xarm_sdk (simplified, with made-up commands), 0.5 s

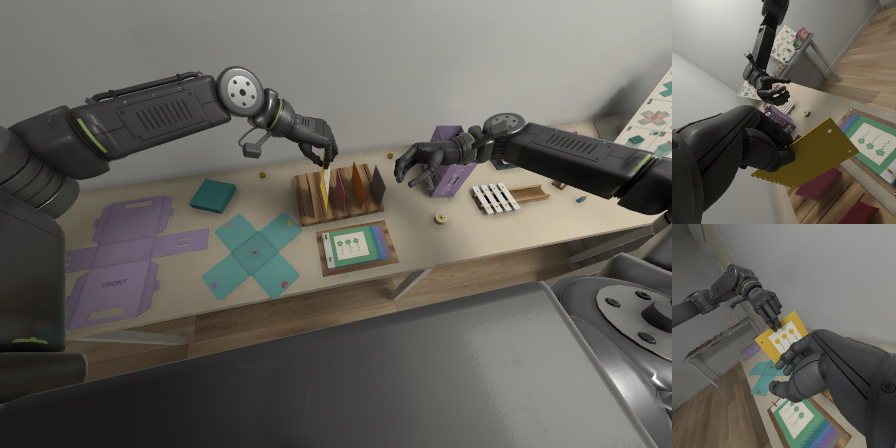R 399 -224 1056, -55 74 -38, 80 59 -1, 17, tips 13 24 105, 18 53 105, 3 54 105, -10 54 102, -23 56 92. L 479 -63 1057, 6 -21 -98, 20 96 -19, 0, tips 12 -34 104, 21 -42 105, 5 -44 105, -8 -34 48, -18 -34 44. Base. Head -12 60. Camera 119 -15 1418, 49 -10 -87, -20 -98 0
right.set_servo_cartesian([399.2, -224.2, 1056.4, -178.7, -67.9, 125.2])
right.set_gripper_position(175)
right.move_thumb(12.8, 24.5, 104.7)
right.move_index(17.9, 53.3, 105.3)
right.move_middle(3.0, 53.9, 105.1)
right.move_ring(-10.4, 53.8, 102.4)
right.move_little(-23.4, 56.2, 92.1)
left.set_servo_cartesian([479.0, -62.7, 1056.8, -168.9, 5.9, 169.5])
left.set_gripper_position(0)
left.move_thumb(12.1, -33.7, 104.0)
left.move_index(20.6, -42.2, 105.2)
left.move_middle(4.9, -43.8, 104.9)
left.move_ring(-8.2, -34.4, 48.0)
left.move_little(-18.1, -33.9, 43.7)
base.move(0.0, 0.0, 0.0)
head.move(-11.7, 60.0)

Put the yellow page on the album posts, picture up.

right.set_servo_cartesian([375.3, -193.0, 1039.1, -177.0, -72.9, 123.7])
right.set_gripper_position(174)
right.move_thumb(12.6, 24.6, 104.7)
right.move_middle(3.1, 53.1, 105.3)
right.move_ring(-10.4, 53.7, 102.5)
left.set_servo_cartesian([341.4, -80.8, 1041.1, -166.0, 16.7, 148.5])
left.move_thumb(14.2, -47.6, 98.6)
left.move_index(17.4, -34.9, 101.7)
left.move_middle(4.7, -38.9, 102.0)
left.move_ring(-8.3, -34.5, 47.7)
left.move_little(-17.8, -34.0, 43.7)
base.move(0.0, -0.1, 0.0)
head.move(-11.8, 60.0)
